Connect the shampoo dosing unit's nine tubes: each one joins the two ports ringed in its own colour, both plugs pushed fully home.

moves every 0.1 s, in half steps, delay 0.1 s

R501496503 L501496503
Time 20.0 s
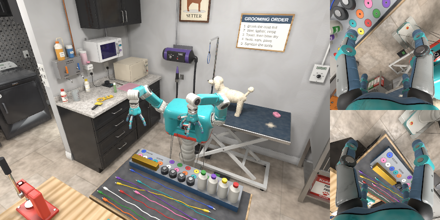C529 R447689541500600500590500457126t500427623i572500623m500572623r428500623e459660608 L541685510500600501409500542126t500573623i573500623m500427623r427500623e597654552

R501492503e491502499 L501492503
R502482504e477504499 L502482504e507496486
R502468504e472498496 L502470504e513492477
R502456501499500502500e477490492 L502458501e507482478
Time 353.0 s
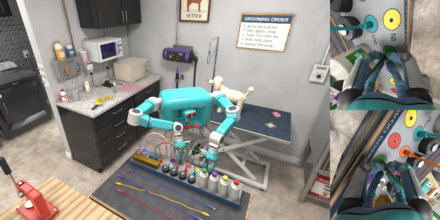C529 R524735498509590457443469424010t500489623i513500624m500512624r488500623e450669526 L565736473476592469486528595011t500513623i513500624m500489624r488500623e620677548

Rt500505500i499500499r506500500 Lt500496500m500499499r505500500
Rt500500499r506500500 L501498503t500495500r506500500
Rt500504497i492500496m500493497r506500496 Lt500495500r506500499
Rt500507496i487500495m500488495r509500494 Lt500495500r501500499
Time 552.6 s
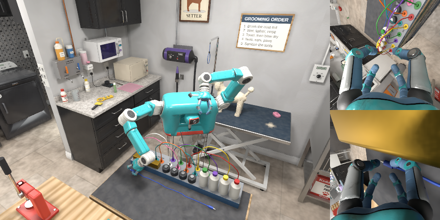C529 R443750490446576536512550414032t500477623i523500623m500523623r478500623e438666519 L559653508494580441435542563044t500529623i529500623m500471623r471500623e631611562

R494512506
hold
hold
Rm500502501
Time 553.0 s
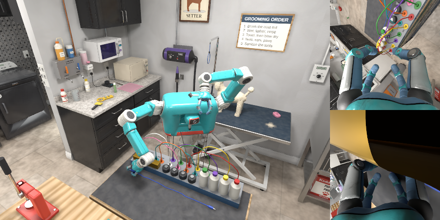C529 R442751490446576536512549414030t500477623i523500623m500521622r478500623e438667519 L559653508494580441435542563044t500529623i529500623m500471623r471500623e631611562

hold
Rt500504500i496500500m500498501r504500500
R498498503i495500500m500497501r505500500
R498496503t500505500i495500500r505500500
Rt500505500i495500500m500496500r505500500
R501496503t500504500i495500500m500495500r505500500
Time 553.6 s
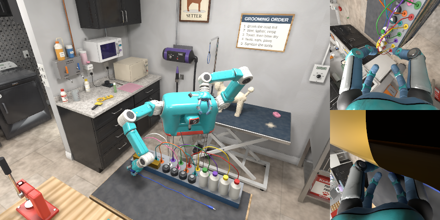C529 R442751490446576536512549414024t500482623i519500623m500519623r482500623e437667519 L559653508494580441435542563044t500529623i529500623m500471623r471500623e631611562

Rt500505500i495500500m500495500r505500500
Rt500505500i500500499m500501500r505500500
R500500500t500505500i500500499m500501499r506500500
Rt500505500r506500500
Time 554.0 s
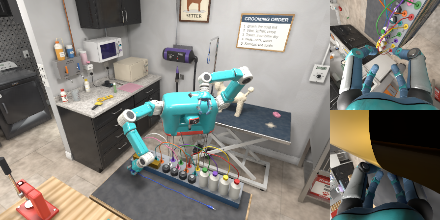C529 R442751491446576536512549414017t500488623i517500624m500518624r487500623e437667519 L559652508494580441435542563044t500529623i529500623m500471623r471500623e631611562

Rt500505500r506500500
R501500503t500505500r506500499
Rt500505500r506500499
Rt500503500i499500500r503500499
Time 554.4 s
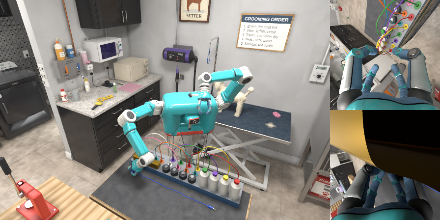C529 R442752491446576536512549414012t500493624i517500623m500518623r492500624e437667519 L559652509494580441435542563044t500529623i529500623m500471623r471500623e631611562

R499502502t500505496i491500496m500492497r510500494
Rt500510493i484500492m500485493r517500489
Rt500513490i481500489m500481490r522500485
Rt500512492i482500490r521500486
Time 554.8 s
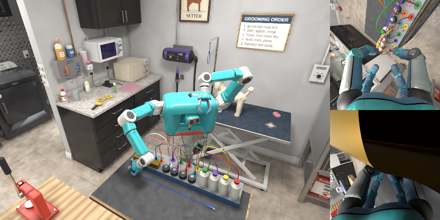C529 R442752490446576536511549414008t500495622i515500622m500516622r493500624e437667519 L559652509494580441435542563044t500529623i529500623m500471623r471500623e631611562

hold
Rm500484491
hold
hold
R501498503
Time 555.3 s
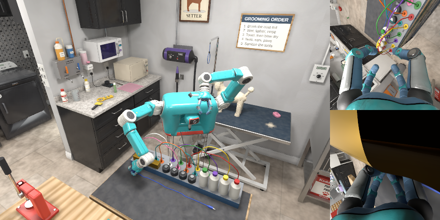C529 R442752490446576536511549414006t500496621i515500622m500515622r493500623e438667519 L559652509494580441435542563044t500529623i529500623m500471623r471500623e631611562

R501496503
R500490500
R500482500
R502474501i483500491
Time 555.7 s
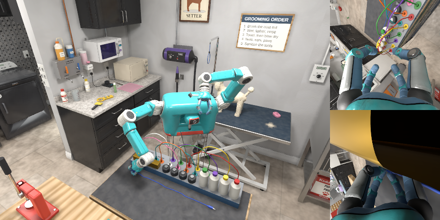C529 R442750490446576536512549414006t500496621i515500622m500515622r494500623e437667519 L559653508494580441435542563044t500529623i529500623m500471623r471500623e631611562

R502472501
R502482501
hold
hold
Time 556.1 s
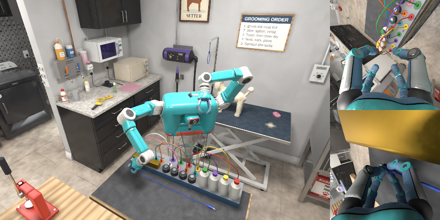C529 R442747490446576536512549414006t500496621i515500622m500515622r494500623e437665520 L559652508494580441435542563044t500529623i529500623m500471623r471500623e631611562

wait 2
R498484492499498502500
R499470480495494504500
R503452466490490508500
R508436459485484512500
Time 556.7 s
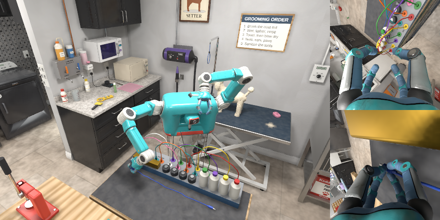C529 R442743487443576533513548413006t500496621i515500622m500515622r494500623e438662520 L559652508494580441435542563044t500529623i529500623m500471623r471500623e631611562

R516420451480478516500e526454500
R526410445477472521500
R534408448473470523500
R540412454473470523500
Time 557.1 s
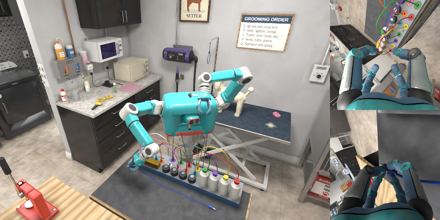C529 R446725475430570510524536410006t500496621i515500622m500515622r494500623e444652520 L559653508494580441435542563044t500529623i529500623m500471623r471500623e631612562

R544418459473470523500
R546420463473470523500
R551422466473468523500e534460506
R551428469474468521500e537462505
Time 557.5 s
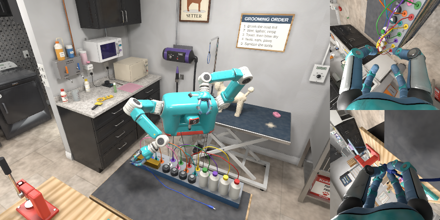C529 R456707465420556479540523411006t500496621i515500622m500515622r494500623e451644521 L559652508494580441435542563044t500529623i529500623m500471623r471500623e631612562

R552430472474470521500
R554430473473470523500
R558432474471468522500
R559434476471470522500
